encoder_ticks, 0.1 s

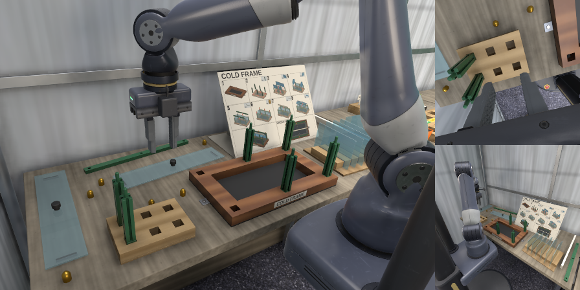R joints -50 31 76 0 73 51, 363 364 217, 0 -1 -100, -2 -100 1, 35. Torso joints 535. Base. Camera -154 569 504, 74 -49 -46, -53 -85 6
1476,2399,2914,2045,2883,2631,35,535,0,0,2048

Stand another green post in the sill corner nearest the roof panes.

1446,2481,2809,2047,2902,2661,35,535,0,0,2048
